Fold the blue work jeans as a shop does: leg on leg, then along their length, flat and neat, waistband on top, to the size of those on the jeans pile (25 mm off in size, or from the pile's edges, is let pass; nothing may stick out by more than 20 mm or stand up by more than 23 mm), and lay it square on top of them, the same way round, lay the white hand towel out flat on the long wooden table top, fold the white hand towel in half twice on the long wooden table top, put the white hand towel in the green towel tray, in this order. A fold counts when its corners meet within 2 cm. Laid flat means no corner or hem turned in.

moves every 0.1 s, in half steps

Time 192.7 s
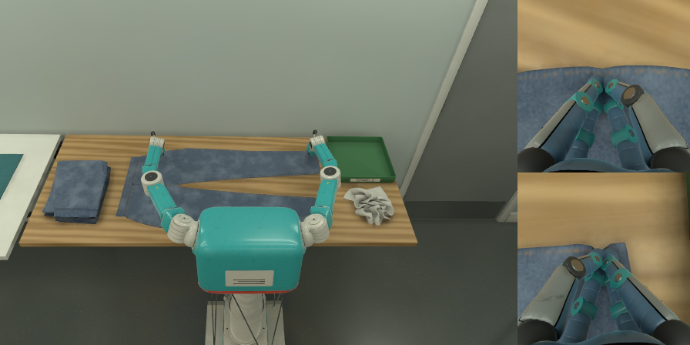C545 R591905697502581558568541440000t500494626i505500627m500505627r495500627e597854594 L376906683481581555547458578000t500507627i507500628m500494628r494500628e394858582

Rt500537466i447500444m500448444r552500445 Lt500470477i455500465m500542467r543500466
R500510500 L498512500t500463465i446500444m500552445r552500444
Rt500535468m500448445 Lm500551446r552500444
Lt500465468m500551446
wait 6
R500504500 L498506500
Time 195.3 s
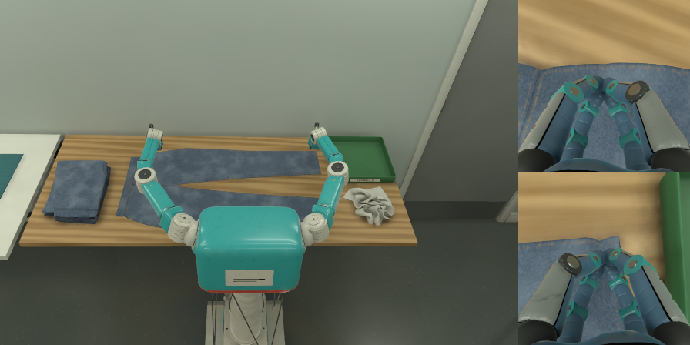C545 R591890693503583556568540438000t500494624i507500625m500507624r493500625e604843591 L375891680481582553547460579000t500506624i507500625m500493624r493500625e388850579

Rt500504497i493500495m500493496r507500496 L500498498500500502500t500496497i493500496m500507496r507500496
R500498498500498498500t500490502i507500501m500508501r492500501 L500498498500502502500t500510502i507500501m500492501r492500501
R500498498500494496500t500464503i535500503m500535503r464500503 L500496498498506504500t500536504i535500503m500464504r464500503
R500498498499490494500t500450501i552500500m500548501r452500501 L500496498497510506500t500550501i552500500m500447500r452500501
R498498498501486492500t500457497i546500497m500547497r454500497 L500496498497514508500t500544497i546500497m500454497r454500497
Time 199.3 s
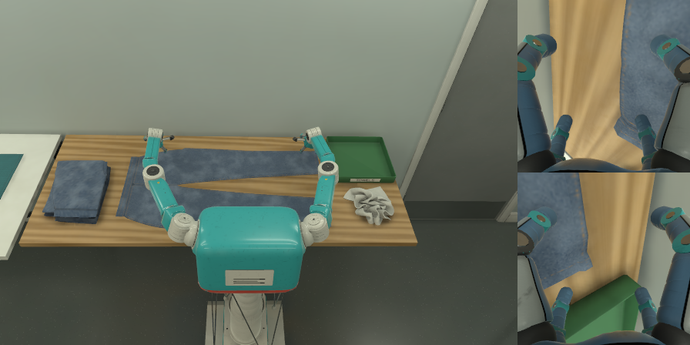C545 R585893698502582557573460555108t500439623i561500623m500561623r439500623e594847595 L375893685481582555586541469108t500560623i561500623m500439623r439500623e396850584

R497514506 L498516504
R496510504 L498512502
R498508502 L500508502
R498504502 L498504502
R500502502 L500502500
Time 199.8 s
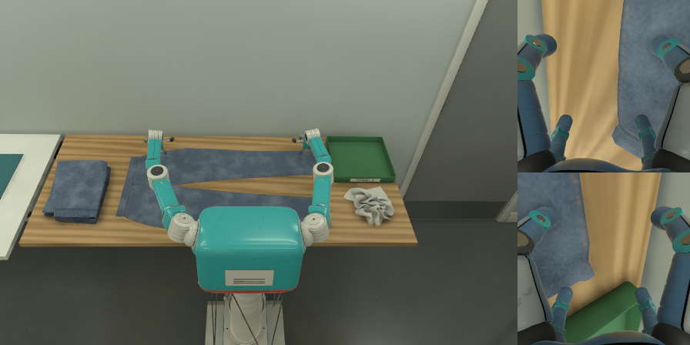C545 R584897700502582557573460555108t500439623i561500623m500561623r439500623e588850597 L374897686481582555586541469108t500560623i561500623m500439623r439500623e401852587

hold
hold
hold
hold
R500500498 L500502498
R500502498 L500504498
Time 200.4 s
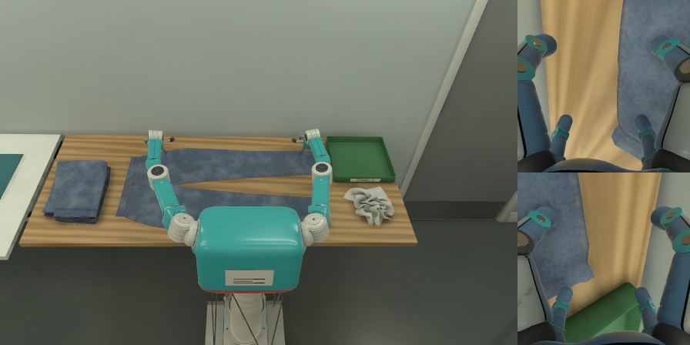C545 R584897700502582557573460555108t500439623i561500623m500561623r439500623e587851597 L374898686481582555586541469108t500560623i561500623m500439623r439500623e400853586

R500504498 L500506498
R500504498 L500506500
R500504498 L500506498
R500504498 L500504498
L500502498
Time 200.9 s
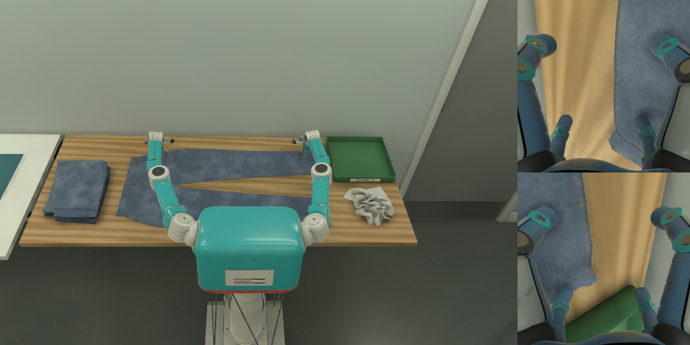C545 R584900700502582557573460555108t500439623i561500623m500561623r439500623e587852597 L374900687481582555586541469108t500560623i561500623m500439623r439500623e401854587

L502500498
hold
hold
R500498498
R502500498 L500500498
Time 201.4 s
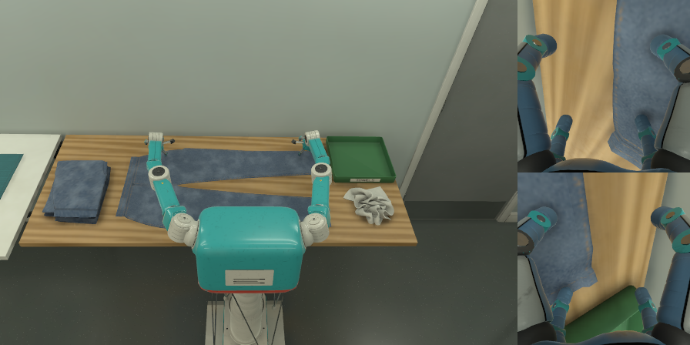C545 R584900700502582557573460555108t500439623i561500623m500561623r439500623e587852597 L374900687481582555586541469108t500560623i561500623m500439623r439500623e401854587

R500504498 L500502498
R500504498 L500504498
R500506496 L500504498
R500508498 L500506498r499500500
Rt500499500
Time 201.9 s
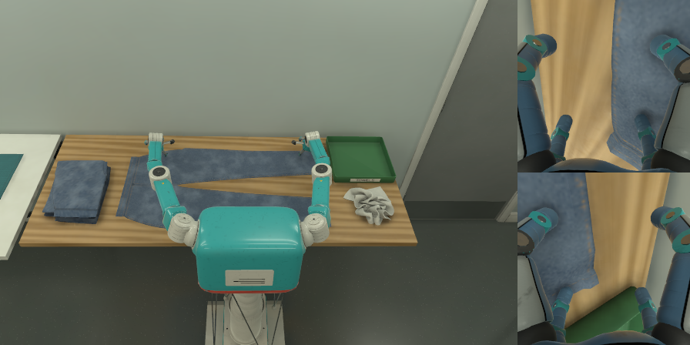C545 R584900700502582557573460555107t500440623i561500623m500561623r440500623e587853597 L374901686481581555586541469107t500560623i561500623m500439623r440500623e402854587

Rr499500500 L500506500t500501500
R500508500
Rt500498500 L500508500
R500510498 Lr498500500
L500506500
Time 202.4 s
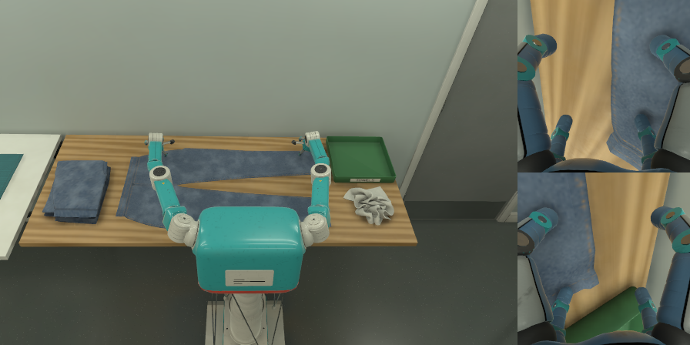C545 R584900700502582557573460555107t500440623i561500623m500561623r440500623e587853597 L374901686481582555586541469107t500560623i561500623m500439623r440500623e402855587

hold
Rr498500500 Lt500502500r497500500
Rt500497499
Rt500496499
hold
R500508500
Rt500499500i498500500m500498500r501500500 Lt500501500i498500500m500501500r499500500
R500510498t500506501i489500501m500489501r510500501 L500508498t500493501i488500501m500512501r510500501
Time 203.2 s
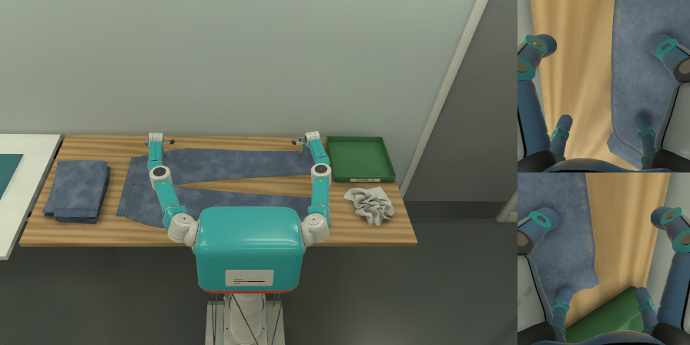C545 R584901700502582557573460555107t500440623i561500623m500560623r440500623e587853597 L374901686481582555586541469107t500560623i561500623m500439623r440500623e402854587

Rt500514501i478500501m500478501r521500501 Lt500484501i475500501m500525501r524500501
R502510498t500525499i465500497m500465497r535500497 L500508498t500472498i461500495m500540495r540500495
R504508498t500529496i463500492m500463492r537500492 L500506498t500468495i459500489m500541489r543500489
R504504498i477500493m500477493r524500493 Lt500476494i474500490m500526490r527500490
R502500496t500509498i492500497m500492497r508500497 L502496496t500516501i526500503m500474503r475500503
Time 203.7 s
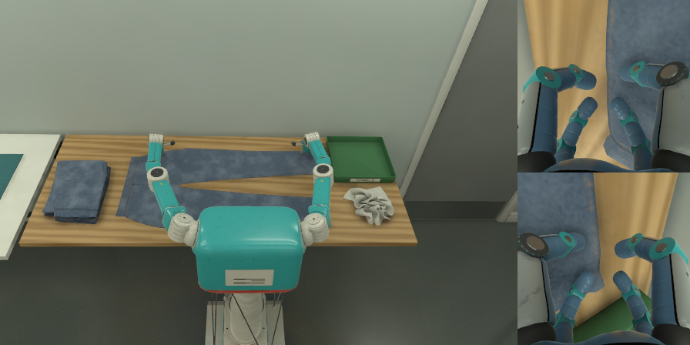C545 R584902699502582557573460555042t500468621i523500620m500523620r477500620e589853597 L374903686481582554586541469034t500529621i519500618m500481618r481500618e399855586

R499500494t500495501i508500502m500508502r492500502 L502498496t500527503i537500507m500463507r463500507
Rt500494502i512500504m500512504r487500504 L502500496t500506502i515500505m500485505r485500505
R500500496t500485503i523500505m500523505r477500505 L502500496t500501500i506500500m500494500r494500500
R500500496t500494502i512500503m500513503r488500503 L501502494t500505500i505500500m500495500r493500499
R500500496t500488501i515500502m500515502r485500502 Lt500511500r489500499
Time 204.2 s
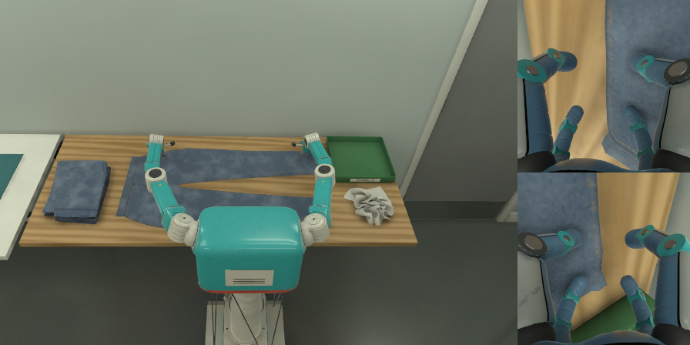C545 R584903699502582557573460555060t500464623i537500623m500537623r463500623e591853596 L375903685481582555586541469071t500542623i542500623m500458623r458500623e397855585

R499502494t500493500i504500500m500504500r495500500 L502502496t500507500i503500500m500497500r492500500
R499504494t500486500i508500500m500507500r489500500 L502504496t500506500i501500500m500499500r493500500
Rt500489501i502500500m500502500r491500500 L502506496t500501501i499500500m500501500r499500501
R499506494t500489501i502500500m500502500r491500500 Lt500502501i498500500m500502500r498500501
R499508494t500491501i498500500m500499500r493500500 L502508496t500499501i496500500m500504500r501500501
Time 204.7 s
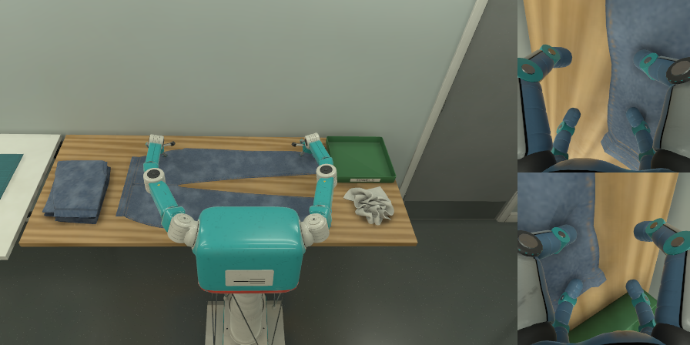C545 R584902698502582558573460555073t500458623i544500623m500544623r458500623e593852596 L375903685481581555586541469076t500544623i546500623m500454623r456500623e396855584

R498510496 Lt500491499i486500498m500514498r514500498
R497512494t500498501i496500500m500497500r500500501 L500508496t500480495i472500493m500528493r528500492
Rt500508499i487500498m500487498r513500498 L500506498t500472490i462500485m500538485r539500484
R499512494t500518496i474500493m500473493r527500493 L500502498t500480493i473500489m500527489r527500489
Rt500528490i462500484m500461484r539500484 L502500498t500496499i494500498m500506498r506500498
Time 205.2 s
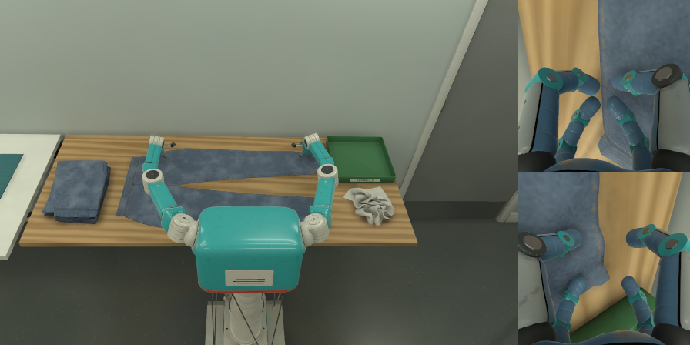C545 R584903697502582557573460555051t500468621i531500621m500532621r469500621e595852595 L375905684481582554586541469013t500517616i510500612m500489613r491500612e394856583

R504502496t500520494i474500490m500474490r527500490 L502498496t500512506i515500508m500485508r484500509
R500498496t500508499i491500499m500491499r509500499 Lt500520508i527500511m500473511r472500512
R499500494t500482508i524500511m500525511r475500511 L501498494t500513505i519500508m500481508r480500508
Rt500479507i527500510m500526510r473500510 Lt500508502i512500503m500488503r487500503
R500500496t500488504i517500506m500517506r483500506 L502504496t500504501i503500501m500497501r496500501
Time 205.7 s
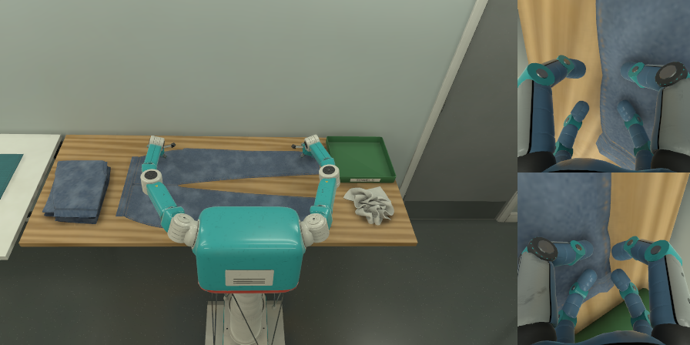C545 R584904696502582557573459555037t500475621i525500622m500525622r476500621e596852595 L376904683481581555586541469049t500530622i532500623m500468623r470500622e393855582

Rt500490502i508500501m500508501r491500502 L502506496r496500501
R500506496t500493503i501500501m500501501r495500502 L502508496t500502501m500501500r499500501
R499508494t500492503r494500502 L502508496t500495499i490500497m500511497r508500498
R499510494t500495502m500499500r497500501 L502508496t500488496i479500492m500522492r519500493
R499510494t500504499i488500496m500488496r509500498 L502508496t500479491i468500484m500532484r530500485
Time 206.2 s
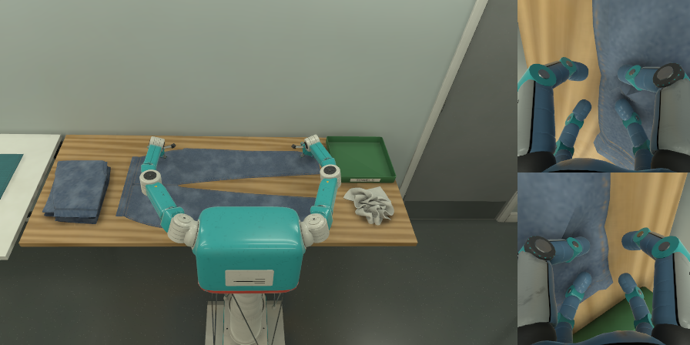C545 R584904696502582558573459555045t500474622i531500624m500532624r473500622e597852594 L376905682481582555586541469034t500524621i524500620m500476621r478500620e392856581

R499512494t500512496i478500491m500478491r519500493 Lt500478490i469500483m500530483r530500483
Rt500519492i469500485m500469485r528500486 L502500496t500487495i483500493m500516493r517500492
R502504496t500518491i473500484m500472484r527500484 L502502496t500515509i519500512m500482511r480500511
R502500496t500511496i486500494m500485494r515500493 L500504496i519500510
R500500496t500486508i517500510m500516510r482500510 L500506496t500511506i515500508m500486507r484500508
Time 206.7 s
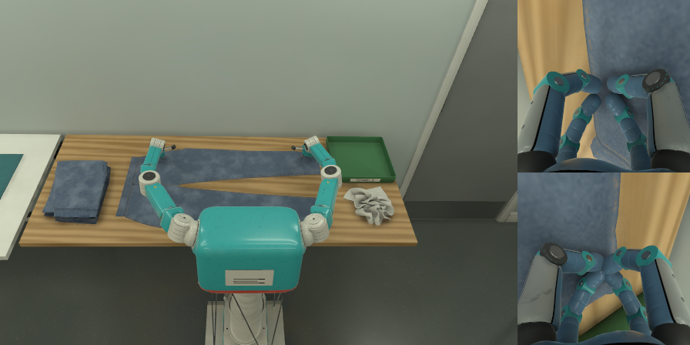C545 R584906695502582557573460555002t500492615i506500613m500507614r495500613e598852594 L376907682481581555586541469019t500515620i517500621m500483621r486500620e391856581

R500506496i517500510r482500510 L503510494t500509504r491500504
R498508496t500490505i513500507m500512506r486500507 Lt500506503m500500501r494500503
R499514494t500491505i505500503r491500504 L502514496t500500501i491500497m500509497r502500500
Rt500493505r493500504 L502514496t500493498i482500492m500518492r511500496
R499516494t500501501i489500496m500489496r505500499 L501512494t500486493i473500484m500527484r521500488
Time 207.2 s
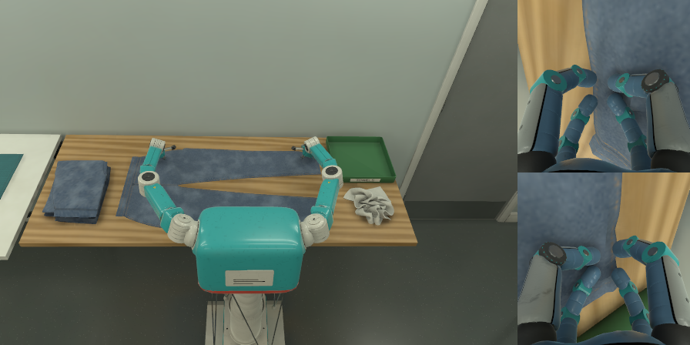C545 R584906695502581558573459555021t500487620i521500623m500520623r486500620e599852594 L376907681481581555586541469014t500513620i515500621m500485620r488500619e390856580

R499514494t500509496i476500487m500476488r517500491 L502508496t500482489i471500479m500529479r527500481
R501514494t500517489i467500476m500467477r527500480 L502504498i480500486m500521486r520500486
R502508496t500517488i471500477m500471477r526500479 L502504498t500487492i480500486m500522485r520500485
R503504494t500514491i478500483m500476482r522500483 L502504496t500486490i479500484m500522483r521500483
R501506494t500516489i476500480m500475479r524500480 L502506496t500483488i476500480m500526478r524500479
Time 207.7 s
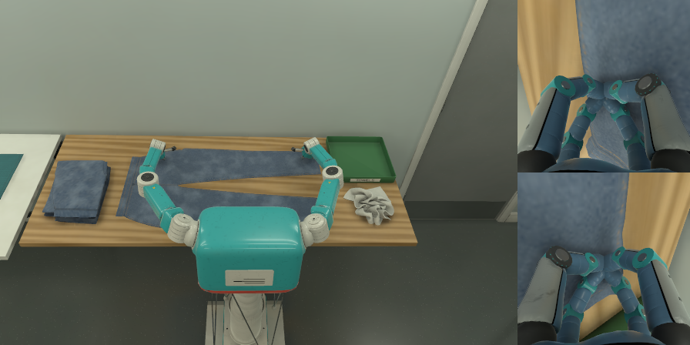C545 R584907694502582558573459555000t500494617i505500616m500506617r495500616e600852593 L377908681481581555586541469000t500506617i505500616m500494617r495500616e389857579

R502508496t500518487i474500477m500472476r527500477 L502508496t500482486i474500476m500528475r526500476
R502510496t500518486i473500475m500472474r528500475 L501508494t500481486i473500476r527500476
R501510494i472500475m500471473r528500474 Lt500481485m500528474r527500475
Rt500519485 Li473500475
Ri472500474 Lm500529474
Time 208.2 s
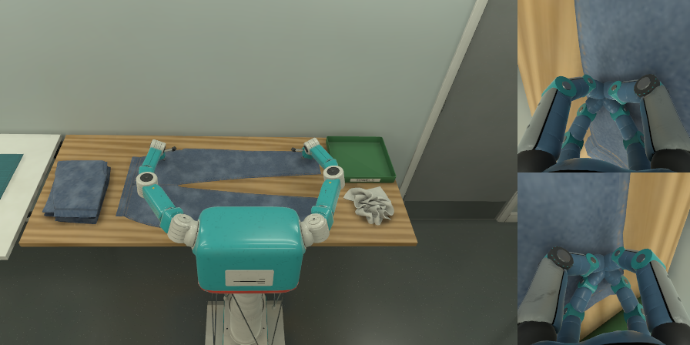C545 R584907693502582558573459555000t500495617i505500617m500506618r496500617e601852593 L377908680481581555586541469000t500506617i505500617m500494617r496500617e388857579

R502510496
hold
Lm500529473
Lr528500474
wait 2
R502506496 L500504496
R502502496 L502500496
R502494496 L502492496
R504486496 L500484496498500500500
R504476496 L500474496t500480484
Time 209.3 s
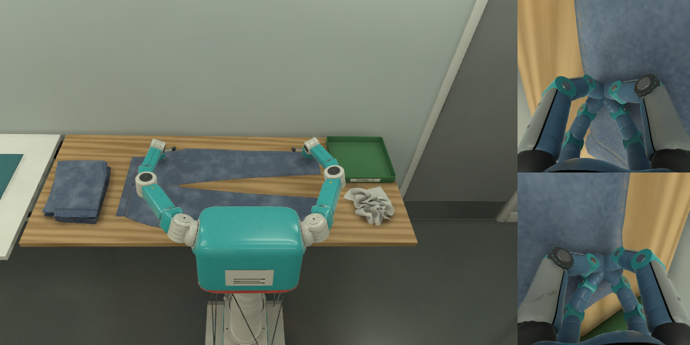C545 R584906693502582557573460555000t500494617i505500617m500506618r495500617e602851593 L377908680481582554586541469000t500506618i505500617m500494617r496500617e387856578

R500470496 L502468496
R498472496500500500500 L502472496500498500500
R500478498t500493505i507500506m500506505r493500506 L500478498t500507505i507500506m500494505r493500506
R502488498t500494505i505500506m500504505r495500506 Lt500505505i506500506m500495505r495500506
Rt500496504m500503504r496500505 L500494498t500503504i504500505m500497504r496500505
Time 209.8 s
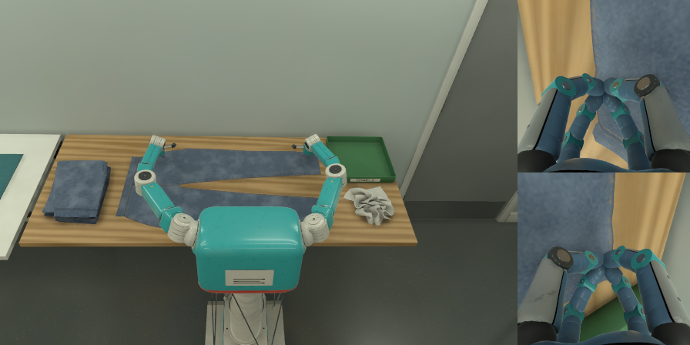C545 R584901692502582557573460555006t500490621i509500621m500509621r492500621e603848592 L377902679481582554586541469006t500510622i508500621m500491621r492500621e387853578

R500496498t500501502i499500502m500499502r501500502 Lt500498501i500500502m500501502r501500502
Rt500503501i496500501m500497501r504500501 Lt500496501i497500501m500503501r504500501
Rt500504500i495500500m500495500r505500500 Lt500496500i496500500m500504500r505500500
Rt500505500i494500500m500494500r506500500 Lt500495500i495500500m500505500r506500500
R500496496t500495500i506500499m500505499r494500499 Lt500494500i494500500m500506500r505500499
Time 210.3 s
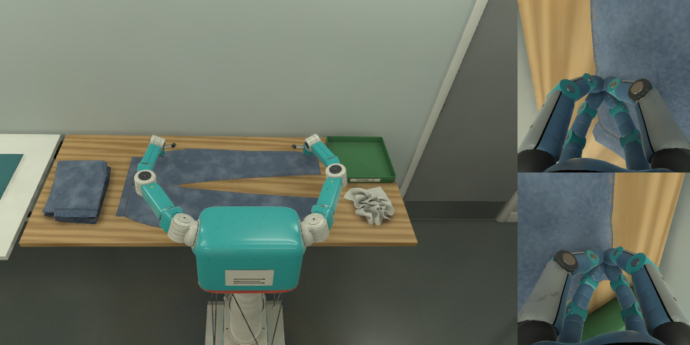C545 R584901692502582557573460555004t500491624i508500624m500509624r493500624e603848592 L377901679481582554586541469003t500508624i508500624m500491624r493500624e387853578

R501492492496504502500t500486500i515500499m500514499r485500499 Lt500495498i493500497m500507497r508500496
R501488488492508503500t500482499i523500499m500522499r477500499 Lt500493496i491500495m500509495r510500494
R500480482488512505500t500475500i528500500m500527500r472500500 Lt500493497i492500496m500508496r509500496
R501476476483516508500t500473500i529500500m500529500r471500500 Lt500493497i491500496m500509496r509500496
R503474468477520510500t500476499i525500499m500525499r475500499
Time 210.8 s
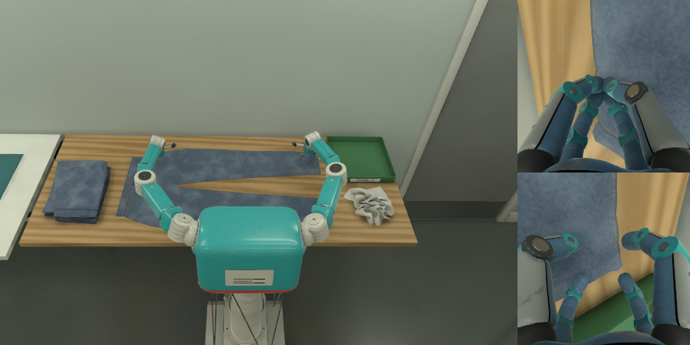C545 R585897688503587549579468552059t500463624i536500624m500535624r465500624e603845592 L377902679481582554586541469001t500507625i507500625m500493625r493500625e387853578

R502476464475522513500t500485499i516500499m500516499 Li492500496m500508496
R502480464475524513500
R504488463475526511500 Lt500494496r508500495
R502494462477528508500 Li493500496
R502498464479530506500 Li492500496
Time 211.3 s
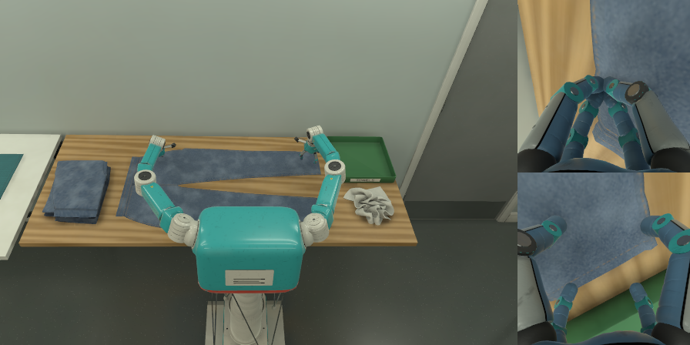C545 R585894679502596529591486539089t500449623i551500623m500551623r449500623e601842593 L377902679481582554586541469001t500507625i507500625m500493625r493500625e387853578

R504500463479530506500
R502504464479530506500
R502506466478528504500
R503508468480526504500
R503510472484522504500
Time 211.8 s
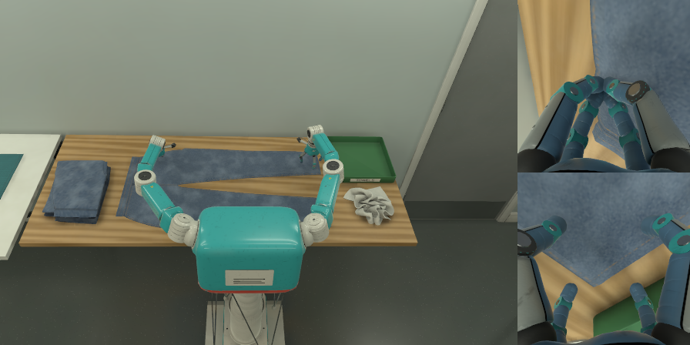C545 R586896669502600508599497513089t500448623i551500623m500551623r449500623e599843593 L377902679481582554586541469001t500507624i507500625m500493625r493500625e387853578

R504510477488518503500
R503506486492512503500 Li493500496
R501502490494508501500
Lt500495497
Lm500507496r507500496
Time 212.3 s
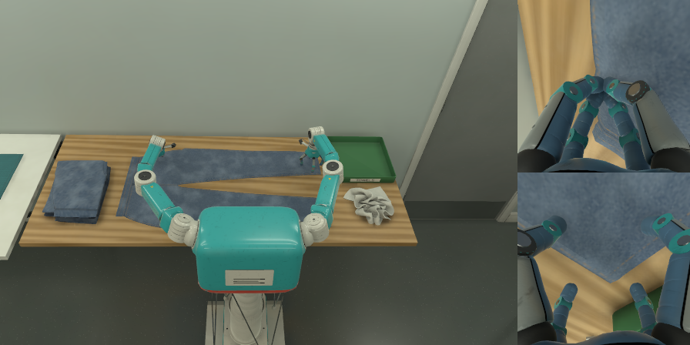C545 R586898665500600500600500503089t500448623i551500623m500551623r449500623e599844594 L377902679481582554586541469001t500507624i507500624m500493625r493500625e387853578

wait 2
Ri501500500m500501500r499500500 Lm500507496
Rt500495501i510500500m500505501r491500500 Lt500495497
Rt500488502i523500498m500512502r479500498
Rt500483501i531500493m500517501r469500493
R500498498t500485499i529500490m500516499r469500490 Li494500496
Rt500491498i524500487r474500487
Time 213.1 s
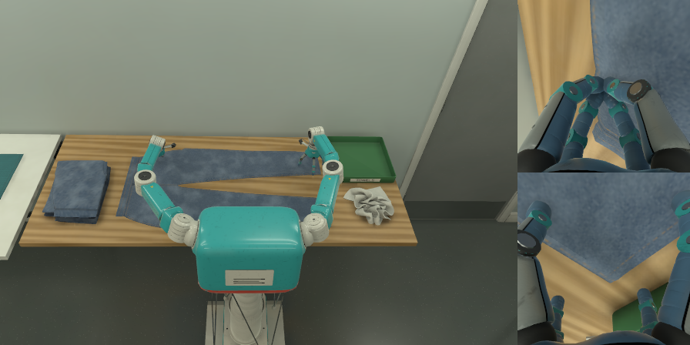C545 R586898665501600500600499503124t500431624i581500618m500568624r418500618e599844594 L377902679481582554586541469001t500507624i507500624m500493624r493500624e387853578

hold
Ri508500494
Lm500506496r506500496
Rt500507500m500494500
R500498498t500513500m500488500 Lt500496497i494500497
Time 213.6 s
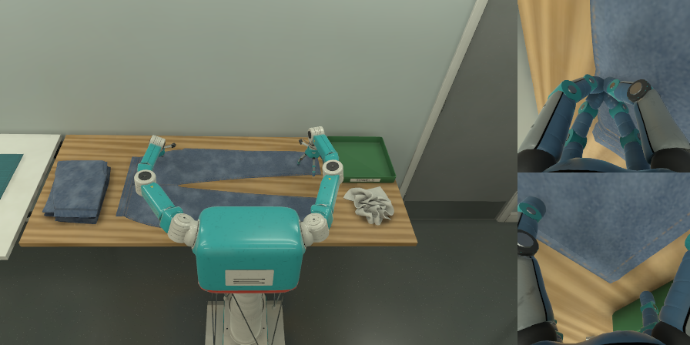C545 R586899665501600500600499503123t500432623i596500608m500569624r404500609e599844594 L377902679481582554586541469001t500507624i507500624m500493623r493500624e387853578

R500500498t500512500m500488500
R498502498t500509500m500489500 Lr506500497
R498504498t500506500m500489500
R498506498t500505500m500490500
R498508498500500502500t500505500m500496500
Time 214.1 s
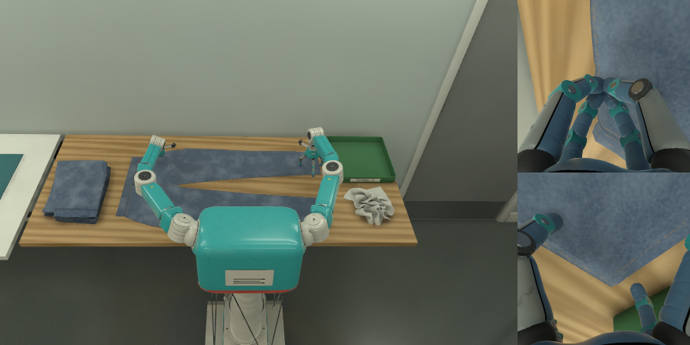C545 R586900665500600500600500503092t500446623i596500608m500551623r404500609e599845594 L377902679481582554586541469001t500507623i507500624m500493623r493500624e387853578

R498510498t500506500m500497500
R498508498t500502500i499500501m500490499
R496508498t500496500i499500500m500500499
R496508498t500500499m500497500
R498506498t500503500i501500500m500503500 Lm500506497
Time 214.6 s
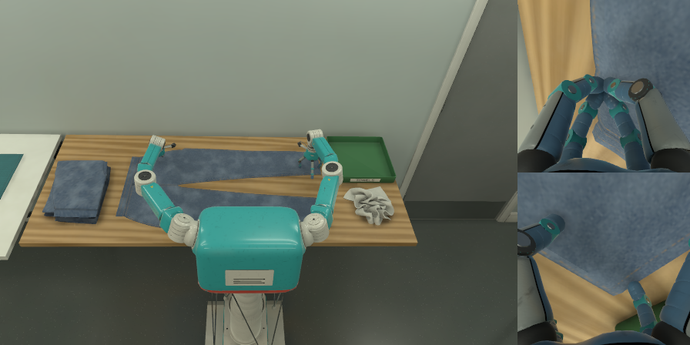C545 R585903665500600500600500503087t500447623i595500609m500547623r404500609e598846594 L377902679481582554586541469001t500507623i507500624m500493623r493500624e387853578

R498506498i501500500
R498504498m500502500
R498504498
hold
R500500498
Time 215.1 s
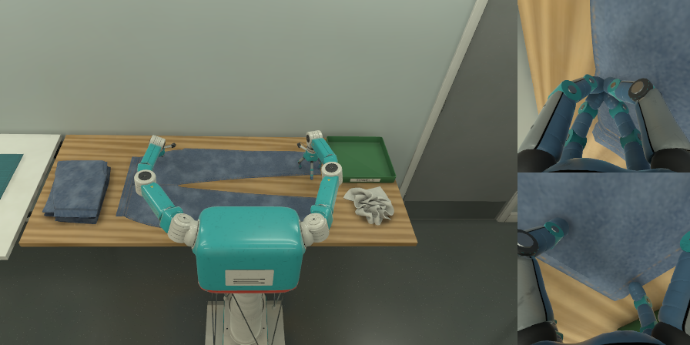C545 R584905665500600500600500503085t500451623i596500609m500549623r404500609e598847594 L377902679481582554586541469001t500507623i507500624m500493623r493500624e387853578

Lr505500497
Li495500497
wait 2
Lt500496498
R502500498 Lm500505497
R502504498
R500506498
R500506498
R500506498
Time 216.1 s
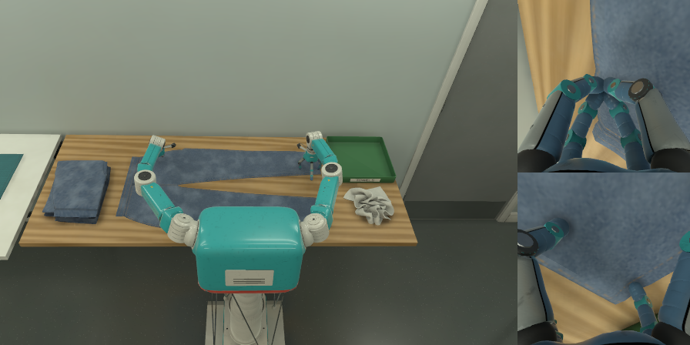C545 R584906665500600500600500503085t500451623i596500609m500549623r404500609e598848594 L377901679481582554586541469001t500507623i507500623m500492623r493500623e387853578

R500508498 Lt500497497
hold
R500506498
Rt500499500 Lt500496498
Rm500500501 Lt500501501i502500501m500498500r498500501
Lt500501500i500500501m500501500r499500500
Li499500500
Lr501500500
Lt500499500m500503499
hold
Lt500501499i498500498m500502498r501500498
Lt500489491i480500484m500520484r519500484
Lt500478481i467500467m500533467r532500467
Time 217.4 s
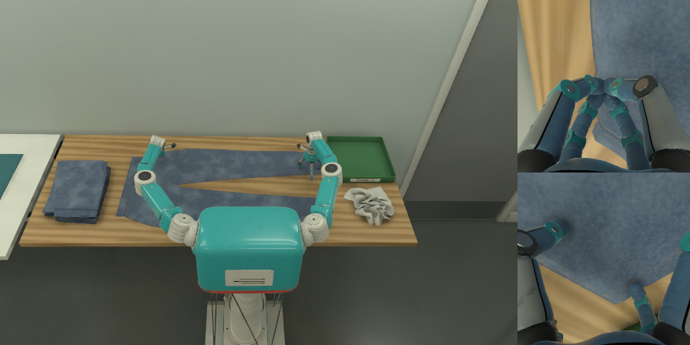C545 R584906665500600500600500503085t500451623i596500609m500549623r404500609e598848594 L377902679481582554586541469000t500507620i505500621m500494621r494500621e387853578

Rt500501500m500497500 Lr530500470
Rt500509499i499500501m500486499r501500501 Lt500487490i477500480m500524480r522500482
Rt500517498i496500503m500475496r504500503 Lt500493495i485500489m500516488r513500490
Rt500520497i493500505m500472495r507500505 Lt500500499i494500496m500507495r504500497
Rt500514498i495500504m500482496r505500504 Lt500504502i501500500m500500499r498500501
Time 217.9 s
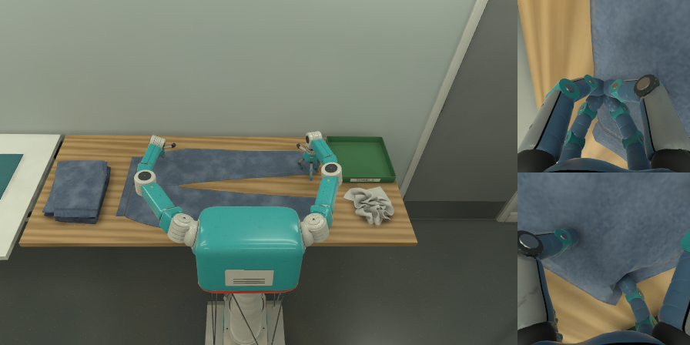C545 R584907666499600500600501503050t500463622i591500613m500527620r409500613e598848594 L377902679481582554586541469001t500508619i506500621m500493621r494500620e387853578

R506504497t500505499i500500501m500498500r500500501
Rt500494502i504500497m500515504r496500497 Lt500502501
Rt500489502i505500495m500521504r495500496 Lt500493496i488500492m500513492r511500493
Rt500489502i503500497m500519503 Lt500481487i473500477m500527477r526500477
Rt500491501m500516501 Lt500475479i466500463m500534463r533500463
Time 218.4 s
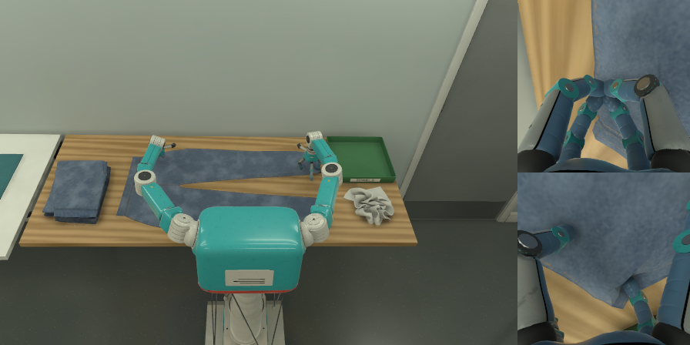C545 R584906666499600501600501503070t500457623i592500612m500540623r405500610e598848594 L377901679481582554586541469000t500507619i505500619m500494620r495500619e387853578

Rt500493500i502500498m500513500r498500498 Lt500482486i473500474m500528474r526500475
Rt500494500i504500496m500512500 Lt500489492i481500484m500521484r518500486
Rt500494500 Lt500495497i489500493m500512492r510500494
Rr498500498 Lt500501500i498500499m500503498r501500500
Rt500499501m500500501r498500498 Lt500504502i503500502m500498501r496500502
